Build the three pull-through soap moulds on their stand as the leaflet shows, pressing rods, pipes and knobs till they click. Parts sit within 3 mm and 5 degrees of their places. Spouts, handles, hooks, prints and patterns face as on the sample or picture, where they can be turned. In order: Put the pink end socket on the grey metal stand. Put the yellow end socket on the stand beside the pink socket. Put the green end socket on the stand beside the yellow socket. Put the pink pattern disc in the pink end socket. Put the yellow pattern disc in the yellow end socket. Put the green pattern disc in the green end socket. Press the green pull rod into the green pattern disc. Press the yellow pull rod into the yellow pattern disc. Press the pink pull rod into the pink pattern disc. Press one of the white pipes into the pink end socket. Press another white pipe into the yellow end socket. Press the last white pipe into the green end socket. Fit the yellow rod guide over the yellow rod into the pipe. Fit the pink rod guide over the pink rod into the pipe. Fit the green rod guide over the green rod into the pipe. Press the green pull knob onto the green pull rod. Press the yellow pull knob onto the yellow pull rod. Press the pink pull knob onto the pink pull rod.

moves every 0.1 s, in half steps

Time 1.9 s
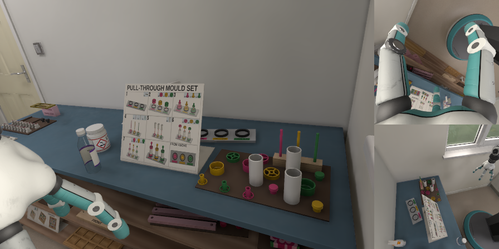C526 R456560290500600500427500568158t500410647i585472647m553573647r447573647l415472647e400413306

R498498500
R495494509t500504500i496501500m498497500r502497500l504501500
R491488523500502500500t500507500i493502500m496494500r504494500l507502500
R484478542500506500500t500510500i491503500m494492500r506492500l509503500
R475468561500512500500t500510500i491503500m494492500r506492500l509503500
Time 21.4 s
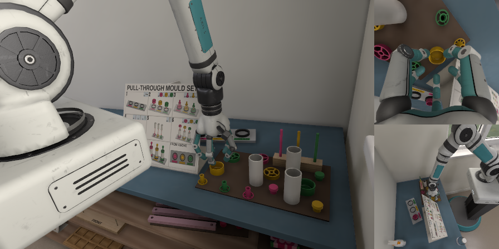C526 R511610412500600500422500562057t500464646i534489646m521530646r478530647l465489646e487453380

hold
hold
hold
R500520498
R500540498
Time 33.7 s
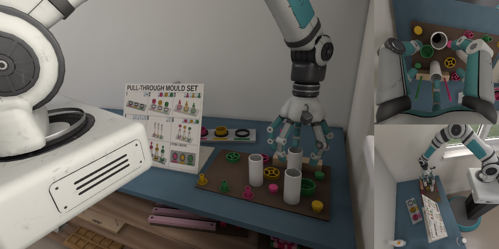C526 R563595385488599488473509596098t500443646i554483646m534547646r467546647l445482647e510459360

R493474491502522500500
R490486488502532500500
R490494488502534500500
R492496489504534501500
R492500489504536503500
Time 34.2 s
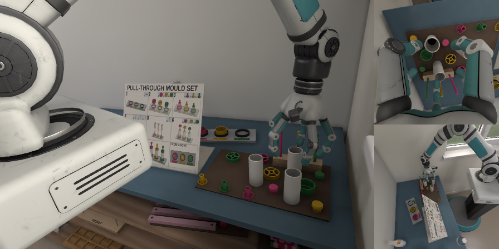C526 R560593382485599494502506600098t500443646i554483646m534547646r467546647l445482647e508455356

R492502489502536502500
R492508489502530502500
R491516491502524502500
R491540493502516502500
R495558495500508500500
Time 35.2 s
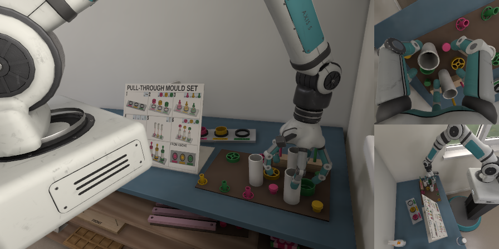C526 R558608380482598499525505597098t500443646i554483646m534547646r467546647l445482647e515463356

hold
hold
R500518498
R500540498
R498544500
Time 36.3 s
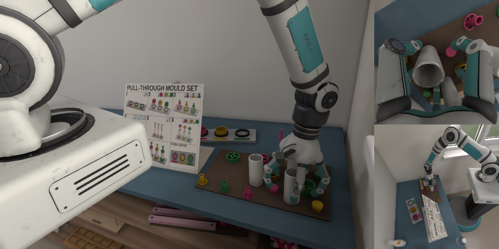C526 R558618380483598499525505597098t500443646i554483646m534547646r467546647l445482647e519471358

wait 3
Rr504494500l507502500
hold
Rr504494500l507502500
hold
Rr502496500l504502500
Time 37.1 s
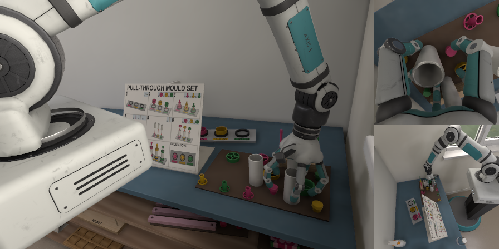C526 R558618380483598499525505597094t500443646i554483646m534547646r471541647l452483647e519471358

Rr502495500l505504500
Rr502494499l505505499
Rr501494499l504506499
Rr499494499l503506499
Rr497493499l501507499
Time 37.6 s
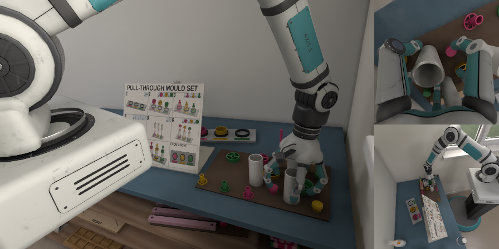C526 R558618380483598499525505597093t500443646i554483646m534547646r473540647l455484647e519471358

hold
hold
R503498490
R511496483
R513496480
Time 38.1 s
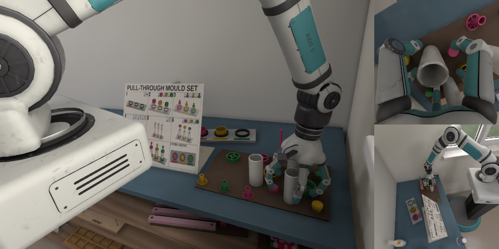C526 R560618378483598499525505597093t500443646i554483646m534547646r472540647l453485647e519471357

R513498480
R511500483
R506500489
R501500494
hold
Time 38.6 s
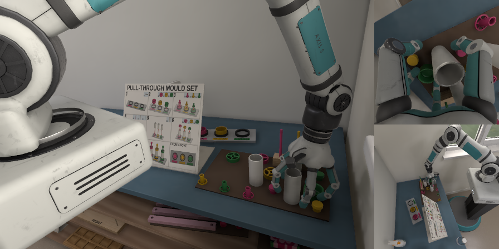C526 R562618375482598499525505597093t500443646i554483646m534547646r472540647l453485647e520472355

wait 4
R498498502
hold
hold
hold
Rr500499500l501500500
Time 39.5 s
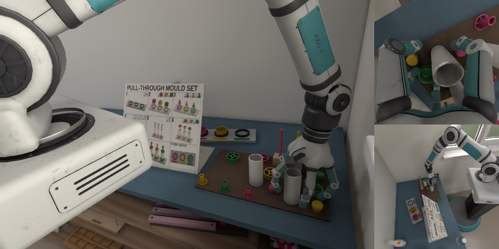C526 R562618375483598499525505597093t500443646i554483646m534547646r472540647l453485647e520472355

Rr500500501l501500500
Rt500499500r499500500l499500500
Ri501500500m501501500r499500500
R498496498t500498500i502499500m501502500r499501500l498501500
R498494498t500498500i503499500r499501500l498500500
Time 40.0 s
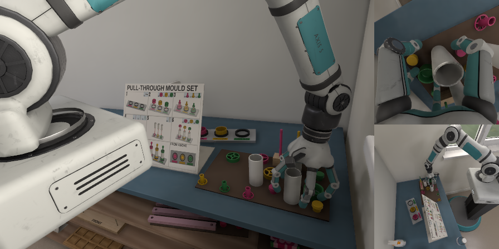C526 R562618375483598499525505597096t500441646i555482646m534548646r471542647l451484647e520472355

R500486500i502499500r498501500l497500500
R500478500i501500500l498500500
R498468500t500501500i499500500m500499500l499500500
R498466498r499501500l499500500
R500476500r497504500l496499500
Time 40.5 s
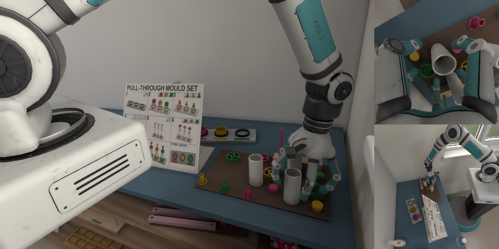C526 R562611375483599499525505597098t500441646i556482646m535548646r469543647l449484647e518467354

Rr496505500l495498500
hold
hold
R489488494504492499500t500502501i498501501m499498501r501498500l502501500
R479474491509484495500t500506501i495502501m497496501r504495500l506502500
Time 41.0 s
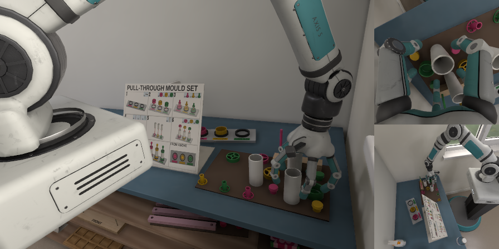C526 R561610375483599501521503598099t500443647i555482647m534547647r466546647l446482647e517465353

R481462489511478496500t500509500i492503500m495493500r506492500l509503500
R488458488511472496500t500510500i490503500m494491500r507491500l510504500
R502458488509468495500t500511500i489503500m493491500r507491500l511504500
R518462490505468497500t500511500i489503500m493491500r507491500l511504500
R533470495501468496500t500505500i490503500m494491500r503495500l505501500
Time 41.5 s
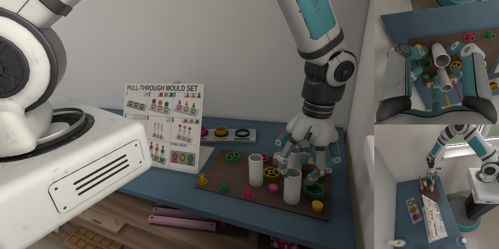C526 R562599372487599504494495600067t500459647i540487647m525534647r476533647l461488647e512456349

R542480500499468496500t500505500i495502500m497496500r503495500l505501500
R542496504497470493500t500502499r501498499l502500499
R537512507497470492500t500506499i494502498m496495498r505493498l508503498
R529524512499472490500t500501500i498501500m499499500r501499500l501501500
R514530512502476488500t500503500i495502499m497496499r503496499l504502500
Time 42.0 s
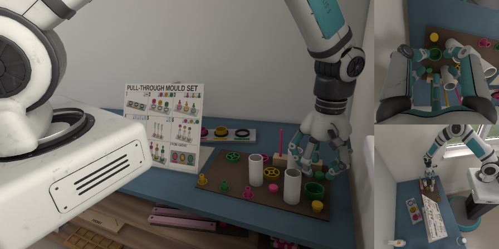C526 R572602374493600499466498594056t500464646i534489646m521529646r479528646l466489646e515460351

R504530511502480488500t500499501i501500501m501501501r499502501l498499501
R497526508502484488500
R497514506t500499500
Rr499501500l499500500
hold
hold
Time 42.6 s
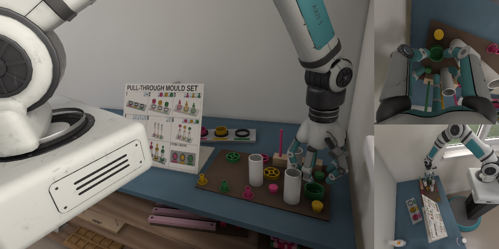C526 R572607376500600500457500590057t500463646i535489647m522530647r478530647l465489646e515462353

R498516500
R498534500
R498546498
R498546498
R498536500
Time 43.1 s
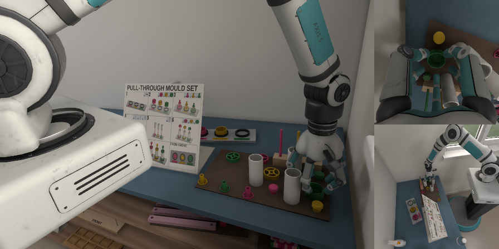C526 R572616376500600500458500591058t500463646i535489647m522530647r478530647l465489646e519469355

R498524500
R500514500
R500508498
hold
R498500500
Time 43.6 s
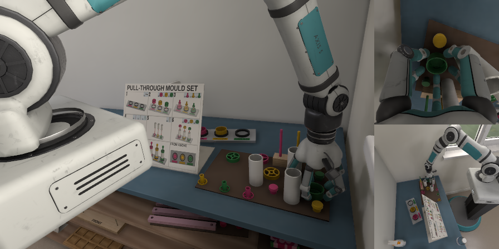C526 R572620376500600500458500591058t500463646i535489647m522530647r478530647l465489646e520472355

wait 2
Rt500501500i498500500m498498500r501499500l501500500
R498498498t500505500i495501500m497496500r503496500l505501500
Rt500508500m497495500l508502500
Rt500505500i495502500m497495500r503496500l504501500
Rt500505500i495502500m497495500r503496500l505502500
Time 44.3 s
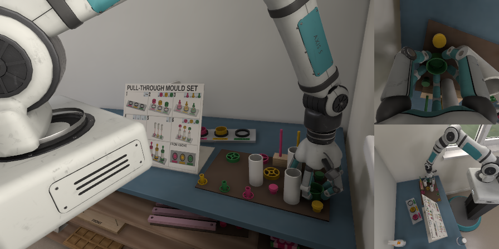C526 R572620376500600500458500591046t500470646i530490647m519525647r481526647l471490647e520472355

Ri495502500m497497500r503496500l504502500
Ri497501499m497497499r502498499l503501499
Rt500505498i493502497m495493496r504494497l507502497
Rt500508496i489504494m492489493r507490494l511504494
Rl511504495
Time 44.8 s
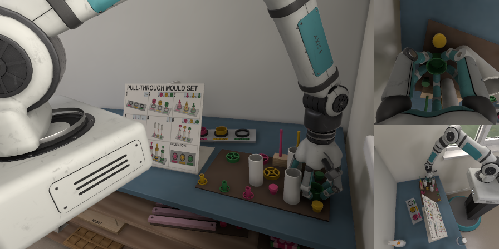C526 R572620376500600500458500591042t500471647i527491646m517523646r483524646l472491646e520472355

R500496500m493491495
R498480500r506492496
R498458500
R500430498i490503496
R498412502
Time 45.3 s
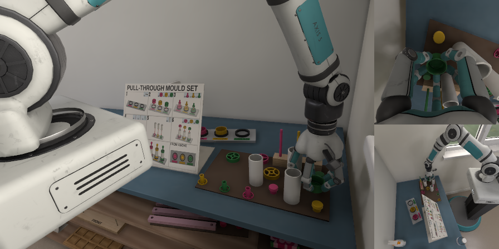C526 R572612376500600500458500591041t500471646i527491646m517523646r483524646l472491646e517466354

R491408523
R483416546
R476432569500504500500
R471446587500506500500
R468452592500506500500
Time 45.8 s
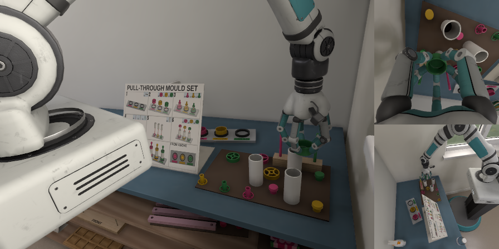C526 R567592391501600500460500592041t500471646i527491646m517523646r483524646l472491646e506454358

R468454592500508502500
R468466596502508502500l512503495
R467482600502508500500
R467498600500510500500
R467508600500510500500
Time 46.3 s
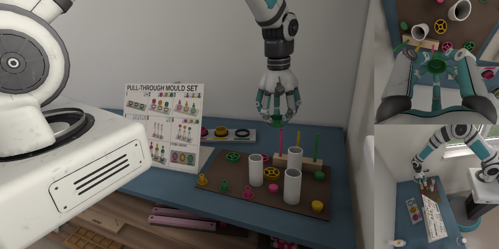C526 R559585418500600500467500594041t500471646i527491646m517523646r483523646l472491646e499454369

R468520598502508500500
R468526596502508500500
R468530596502510500500
R468530596502510500500
R468530596502508500500
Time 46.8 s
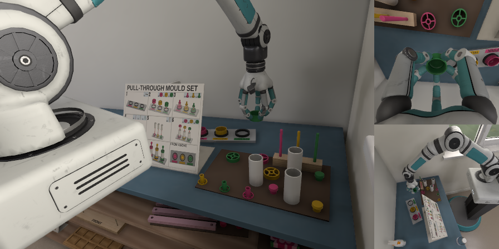C526 R550592445500600500476500597041t500471646i527491646m517523646r483523646l472491646e497467384

R468530594502506500500
R471534589502504500500
R475536577500504498500
R483536548
R491532521502502500500
